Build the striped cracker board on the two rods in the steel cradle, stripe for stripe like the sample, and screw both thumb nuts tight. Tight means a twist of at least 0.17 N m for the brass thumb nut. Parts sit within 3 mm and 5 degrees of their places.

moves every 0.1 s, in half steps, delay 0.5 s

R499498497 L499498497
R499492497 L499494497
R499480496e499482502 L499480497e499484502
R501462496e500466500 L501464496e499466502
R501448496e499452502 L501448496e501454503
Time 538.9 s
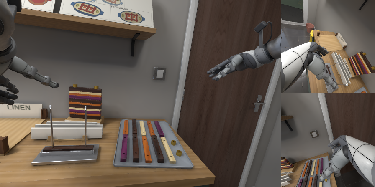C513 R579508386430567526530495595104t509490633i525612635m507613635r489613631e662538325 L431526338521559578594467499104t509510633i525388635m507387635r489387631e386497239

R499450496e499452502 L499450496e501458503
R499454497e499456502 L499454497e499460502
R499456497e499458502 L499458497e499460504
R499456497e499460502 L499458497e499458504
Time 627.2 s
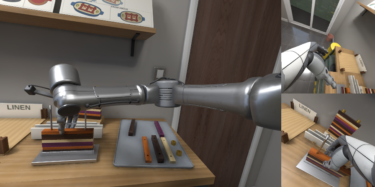C513 R435571367487599497479501598022t515530634i525567636m507568635r489567631e532529371 L410508289488559580586467538104t509510633i525388635m507387635r489387631e409478180

Rt500498500i500505500r500504500
Rm500502500
R503482500t500501500i500501500r500502500
R503452500
R503418500
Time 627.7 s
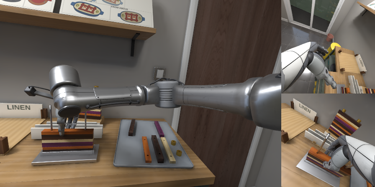C513 R435571367487599497479501598026t515528634i525570636m507570635r489570631e532529371 L410508289488559580586467538104t509510633i525388635m507387635r489387631e409478180

R503396500e487442502
R506384503m500501500e487432502
R509382505e495424503
R531406517500490500500e529424518 Le499500504
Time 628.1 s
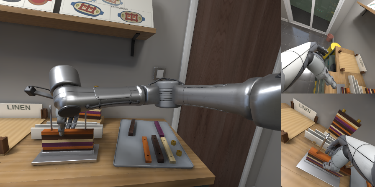C513 R435570367487599497479501598032t515526634i525575636m507574635r489574631e532528371 L410508289488559580586467538104t509510633i525388635m507387635r489387631e409478181

R563446537500476500500e580448539
R591482557500464500500e619484550
R603498565500460500500e637502547
R603504565500460500500e637516536
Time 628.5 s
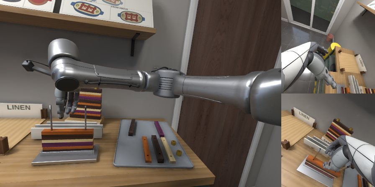C513 R435548367487599497479500598031t515527634i525575636m507575635r489575631e531514372 L410508289488559580586467538104t509510633i525388635m507387635r489387631e409478180

R600512565499460499500e635524526
R596524564499460499500e631522515
R593530564500460500500e629510505
R590542564500460500500e620506497
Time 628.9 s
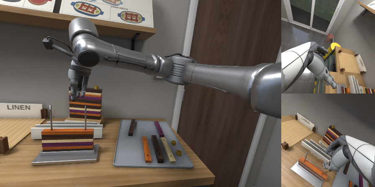C513 R445538373488599496465500594031t515527634i525575636m507575635r489575631e545507379 L410508289488559580586466537104t509510633i525388635m507387635r489387631e409478181

R584552565499460501500
R579560565499462501500
R574566564500466500500
R572570564500466500500
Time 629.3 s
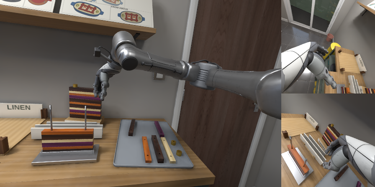C513 R466541387490599492440500580031t515527634i525575636m507575635r489575631e574510384 L410508289488559580586467537104t509510633i525388635m507387635r489387631e409478180

R566570564500466500500
R556570563500464500500
R545570561500462500500
R525570560500460500500
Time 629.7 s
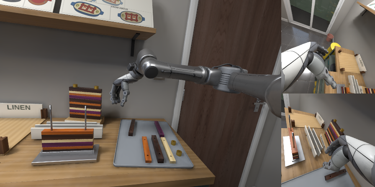C513 R485553402493599490418500557031t515527634i525575636m507575635r489575631e600511382 L411508289488559580587467537104t509510633i525388635m507387635r489387631e409478180

R508570560503462500500
R496568550503468500500
R493558534501476499500
R497540519501486499500
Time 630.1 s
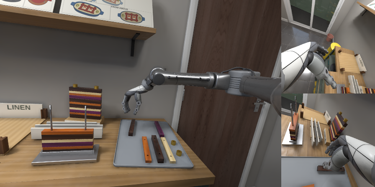C513 R498568415496599488406500534031t515527634i525575636m507575635r489575631e606515380 L411508289488559580587467538104t509510633i525388635m507387635r489387631e409478181

R500520508503494500500
R501508501503498500500
R500502500
R500500500500498500500
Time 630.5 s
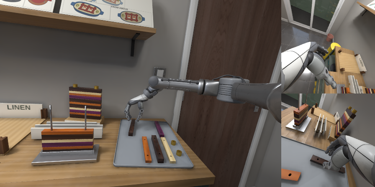C513 R499583427498599487400500510031t515527634i525575636m507575635r489575631e595525382 L410508290488559580586467538104t509510633i525388635m507387635r489387631e409478181

R500500500
hold
hold
hold
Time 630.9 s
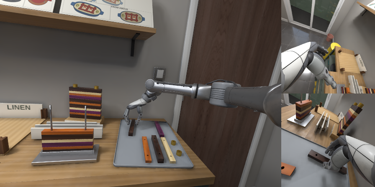C513 R499587429499599488400500505031t515527634i525575636m507575635r489575631e593527382 L411508289488559580587467538104t509510633i525388635m507387635r489387631e409478180

hold
hold
R498496496
hold
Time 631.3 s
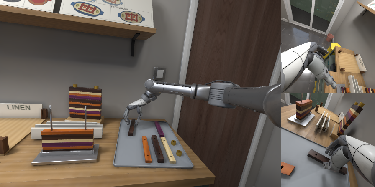C513 R499588429499599487400500504031t515527634i525575636m507575635r489575631e592527382 L411508290488559580586467538104t509510633i525388635m507387635r489387631e409478181

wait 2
R500512497e493500499
R500526497e486508501
R500530497
R501524499
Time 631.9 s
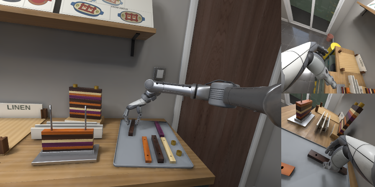C513 R499588429500599487400500504031t515527634i525575636m507575635r489575631e592527382 L410508290488559580586467538104t509510633i525388635m507387635r489387631e409478180

R503514497
hold
hold
Rt500501500i500497499m500498500r500498500
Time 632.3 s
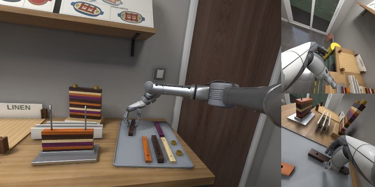C513 R498592429500599487400500504031t515527634i525575636m507575635r489575631e591528382 L410508290488559580586467538104t509510633i525388635m507387635r489387631e409478181

Rt501505500i500493499m500495500r500495500
Ri500494500
Rm500495500r500495500
Rt500501500i500499500m500495500r500496500
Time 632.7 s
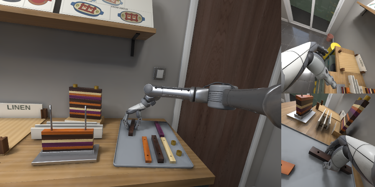C513 R499594429499599487400500504031t515527634i525574636m507575635r489575631e591529382 L411508290488559580586467538104t509510633i525388635m507387635r489387631e409478181

Rt501511497i499494498m500497499r500495500
Rt502523492i498488495m500495497
R501498499t503530488i498485494m499494496r500496499
Rt503527490r500495498
Rt503528489i498483494m500492497r500494498
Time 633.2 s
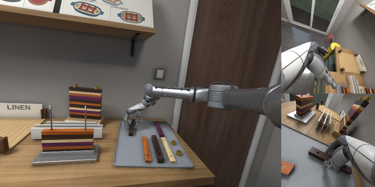C513 R499594429499599487400500504022t515531634i525569636m507569635r489569631e591529382 L410508290488559580586467538104t509510633i525388635m507387635r489387631e409478180

Rt503529489i498482494
Rt502528489i498483494r500495498
Rt502527490m499493498
R501492496t502525491i499485495m499494498
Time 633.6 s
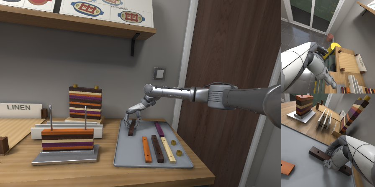C513 R499594429499599487400500504019t516533633i524568635m507568634r489568632e591529382 L410508290488559580586467538104t509510633i525388635m507387635r489387631e409478180

R502468491t501524491i499486495r500496499
R503446481500504500500t501523492i499487496m500495498
R511450448501516501500t501522493
R519470413501528501500t501521493
R517476397501536501500t501521493i498488496
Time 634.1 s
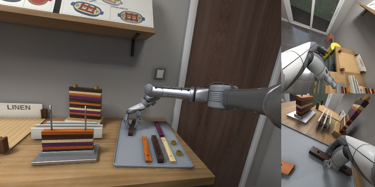C513 R499594429499599487400500504018t516533634i524568635m506568635r488567631e591529382 L411508290488559580586467538104t509510633i525388635m507387635r489387631e409478180

R506468401499538501500t501520493m500496498
R487450413497538503500t501520493
R469434427497536503500t500520493
R456420442497534503500t501521493i499487496
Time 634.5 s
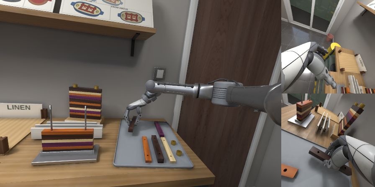C513 R500586422498599488401500512019t516533634i525568635m506568635r488567632e603522381 L410508290488559580586467537104t509510633i525388635m507387635r489387631e409478180

R448410451499532501500t501522493m500495499
R445406459500530503500t501523493
R441406464500530503500t500522492
R440406465499532501500t500522493
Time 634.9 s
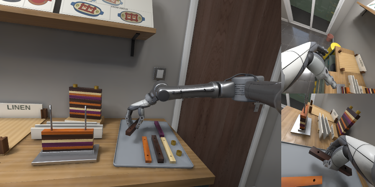C513 R500579405495599490406499534019t516533634i524568635m506568635r488567632e611517378 L411508289488559580587467538104t509510633i525388635m507387635r489387631e409478180

R437410463500534500500t500520493i498488496
R430420459501534501500t500519493m500496498
R421430456501534501500t500519494i499489496e379482510 Le499502501
R412446451500536500500t500519494e364482502
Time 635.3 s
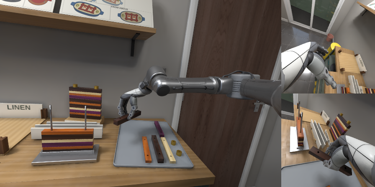C513 R490562395490599491417497556019t516533634i525568635m507568635r488567632e606516380 L410508290488559580586467538104t509510633i525388635m507387635r489387631e409478181

R406460449500536500500t500520493i499488496e354488493
R402478445501534501500t500521493r500495498e353496481
R400488443501532501500t500522493e355496470
R402500442501532501500t500522492e359498460
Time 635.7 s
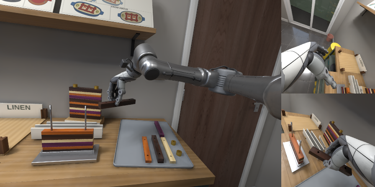C513 R474542386486599494435496576019t516533634i524568635m507568635r488567632e582512384 L410508290488559580586467538104t509510633i525388635m507387635r489387631e409478181

R406502446500530503500t500522492
R431514460500522503500t500522493
R459522477501514501500t500522493
R482520490501508501500t500522493i498487496
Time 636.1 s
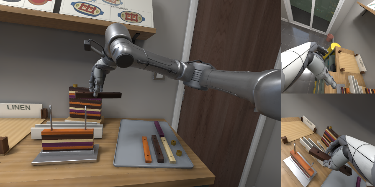C513 R454535376484599497457496590019t516533634i525567635m507568635r488567632e553510381 L410508289488559580586467538104t509510633i525388635m507387635r489387631e409478181

R494512495t500522493
R500506497500502500500t499521493i499488496
R501502499t499521493
R501500499t499520493r501496498
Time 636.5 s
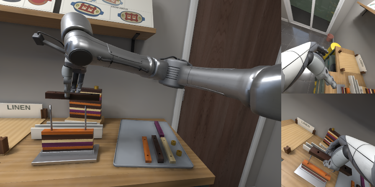C513 R437537367483599500474495597019t516533634i525568635m507568635r488567631e533511373 L410508289488559580586467538104t509510633i525388635m507387635r489387631e409478181

Rt499520494
Rt499520494i498489497
R503498500t499520494r500497499
Rt499520493
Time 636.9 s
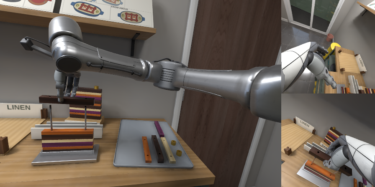C513 R435540366483599501477495597019t516533634i525568635m507568635r488567631e531512372 L410508289488559580586467538104t509510633i525388635m507387635r489387631e409478180

Rt499519494i499489496m499497499
Rt499519494
Rt499518494
R506498503t499519494m500497499
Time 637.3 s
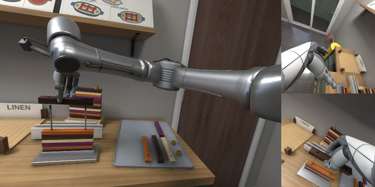C513 R435540366483599501477495597019t516532634i525567635m507568635r489567631e530512372 L410508289488559580586467538104t509510633i525388635m507387635r489387631e409478180

Rt499519494
Rt499520493
Rt499520494
Rt498520494
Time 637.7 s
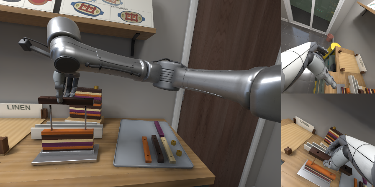C513 R434540366483599501477495597019t516533634i525567635m506568635r489567631e530512372 L410508289488559580586467538104t509510633i525388635m507387635r489387631e409478180

Rt498520493m500496499
R506500500499502501500t498520493
R504504501t498520494
R504506501499502501500t498519494
R503508500499502501500t498519494
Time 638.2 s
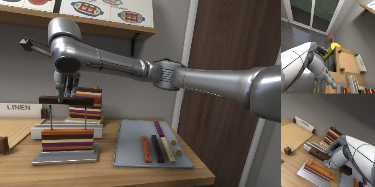C513 R435540366483599501477495597019t516533634i525568635m506568635r489567631e531512372 L410508289488559580586467538104t509510633i525388635m507387635r489387631e409478180

R504508498t498519494m500497499
R503510500t498519494
R504508501t498519494
R506508500501502501500t498519494
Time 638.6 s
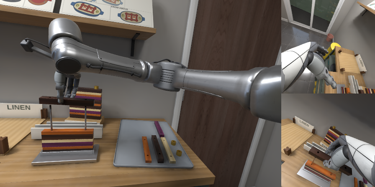C513 R435541366482598500478496598019t516533634i525568635m506568635r489567631e531513372 L410508289488559580586467538104t509510633i525388635m507387635r489387631e409478180

R504508498t498519494
R503510500500502500500t498518494i499490497
R503508500500500500500t498518494
R504508498500496500500t498518494
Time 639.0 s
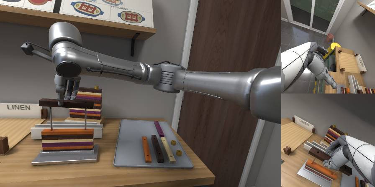C513 R435543366482598500479496598019t516533634i525567635m507568635r489567631e531515372 L410508289488559580586467538104t509510633i525388635m507387635r489387631e409478180

R504508498t498519494
R504508501t498519494
R503506500t498519494
R503502500t498519494
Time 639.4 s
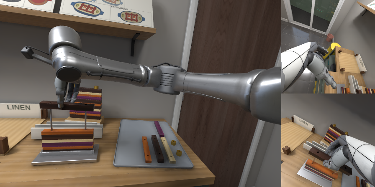C513 R435545366482598501480496598019t516533634i525568635m507568635r489568631e531516372 L410508289488559580586467538104t509510633i525388635m507387635r489387631e409478180

R503498500500498500500t498519494
Rt498519494
Rt497518494
R503506500497502497500t497518494
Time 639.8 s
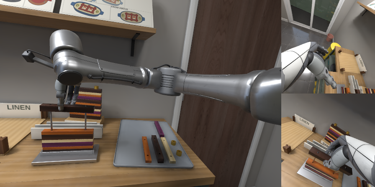C513 R435548366482598501478496598019t516533634i525568635m507568635r489568631e532517373 L410508289488559580586467538104t509510633i525388635m507387635r489387631e409478180

R500520503494504492500t497518494e490502494
R499540504492502491500t497519494e490508494
R500560503t497519494
R503568500499500499500t497519494
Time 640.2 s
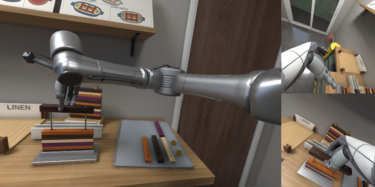C513 R435548366482598500478496597019t516533634i525568635m507568635r489568631e532518373 L410508289488559580586467538104t509510633i525388635m507387635r489387631e409478180

R504562498t497519494
R506546500t498510497i499494498m500498499r500498499
R503530500t500499500i500499500m500499500r500499500
R503514500i500501500m500501500r500501500
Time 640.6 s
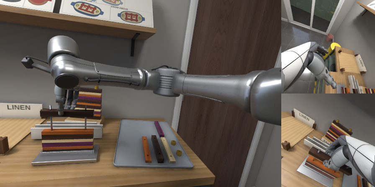C513 R434554367487599497479501598019t516533634i525568635m507568635r489568631e531518372 L410508289488559580586467538104t509510633i525388635m507387635r489387631e409478180

hold
Rt500501500i500502500m500502500r500502500
Rt500499500m500502500r500502500
Rt499497500i500504500m500504500r500504500
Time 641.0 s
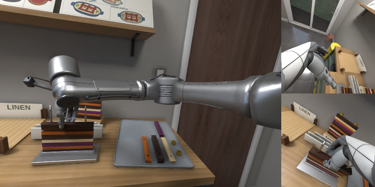C513 R435566367487599496479501598020t516532634i525568635m507568635r489568631e532526371 L410508289488559580586467538104t509510633i525388635m507387635r489387631e409478180

Rt499496500
Rt500498500i500503500m500503500r500503500
R503480500r500502500
R503450500r500502500
R503418500e490452502
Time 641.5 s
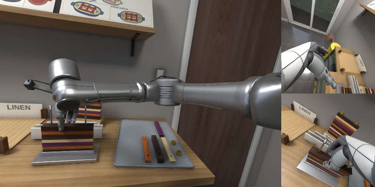C513 R435567366487599496479501598024t515530634i525570635m507571635r489570631e532527371 L410508289488559580586467538104t509510633i525388635m507387635r489387631e409478180

R503396500e486438501
R512392508500498500500t500499500i500501500e500440506
R525402520500492500500e518450513
R546430541500482500500e553464528 Le499498501
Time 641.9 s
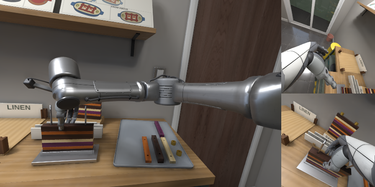C513 R435565367487599496479501598030t515527634i525573635m507574635r489574631e532526371 L410508289488559580586467538104t509510633i525388635m507387635r489387631e409478180

R569466564500474500500e589482542
R584492580500468500500
R590500586500466500500
R591504581500466500500
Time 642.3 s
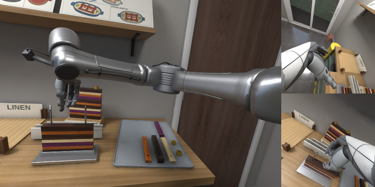C513 R436545368487599497478500598031t515527634i525574635m507574635r489575631e531515372 L410508289488559580586467537104t509510633i525388635m507387635r489387631e409478180

R591510576499466501500
R591516573499466501500e620502513
R592524568500464500500
R594534563500466500500
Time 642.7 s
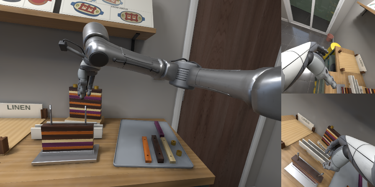C513 R452538383488599494457500590032t515526634i525574635m507574635r489575631e554511382 L410508290488559580587467537104t509510633i525388635m507387635r489387631e409477180

R594544557500466500500
R594548554500466500500
R594550551500466500500
R592552550500468500500
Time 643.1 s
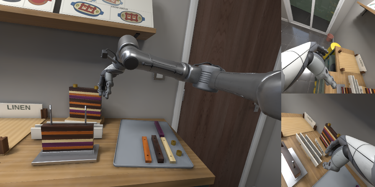C513 R470542398490599492435500576032t515526634i525574635m507574635r489575631e580512385 L410508289488559580586467537104t509510633i525388635m507387635r489387631e409477180

R591554549500468500500
R592554547500466500500
R592552547500466500500
R592550547500468500500e531500490
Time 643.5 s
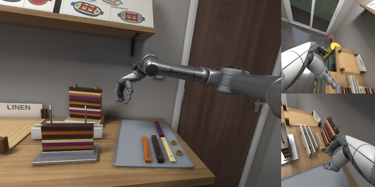C513 R490552410493599490419500558032t515526634i525574635m507574635r489575631e601512382 L411508290488559580587467537104t509510633i525388635m507387635r489387631e409477180

R592552547500470500500e519506493 Le496508504
R592552547500472500500
R590554546500472500500
R586552539501470499500
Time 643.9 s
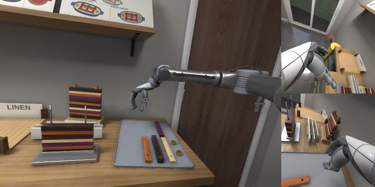C513 R506562419495599488408500540032t515526634i525574635m507574635r489575631e612512379 L411508290488559580587467537104t509510633i525388635m507387635r489387631e409477180

R577550525501466499500
R556544510501468499500
R528538493500478497500
R509528484500488497500
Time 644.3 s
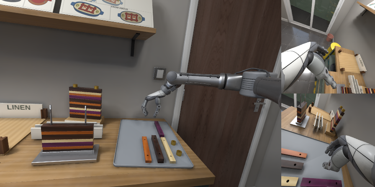C513 R528575431497599487401499517032t515526634i525574635m507574635r489575631e618514376 L411508290488559580586467537104t509510633i525388635m507387635r489387631e409478181

R502516486501494499500
R501506490
R501502493500498500500
hold
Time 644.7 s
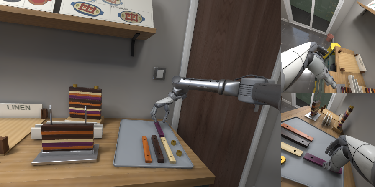C513 R540585434500599487400499497032t515526634i525574635m507574635r489575631e617520376 L411508290488559580587467538104t509510633i525388635m507387635r489387631e409478181

R500500497
hold
hold
hold
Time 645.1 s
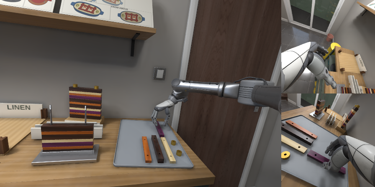C513 R540587432501599488400500493032t515526634i525574635m507574635r489575631e618521376 L411508290488559580586467538104t509510633i525388635m507387635r489387631e409478181

hold
hold
R498496496
R497496495
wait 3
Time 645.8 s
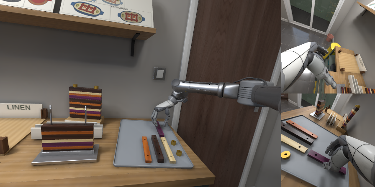C513 R540588432501599488400500493032t515526634i525574635m507574635r489575631e618521376 L411508290488559580587467538104t509510633i525388635m507387635r489387631e409478181

R500512497
R500528497
R500534497
R500528497
R501516496
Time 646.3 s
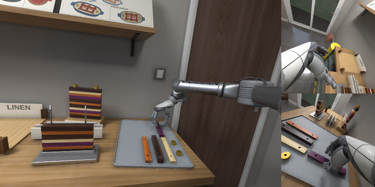C513 R540588432501599488400500493032t515526634i525574635m507574635r489575631e618521376 L411508290488559580586467538104t509510633i525388635m507387635r489387631e409478181

R503504497
hold
Rt500502500i500498500m500498500r500498500
Rt501505500i500495500m500495500r500495500
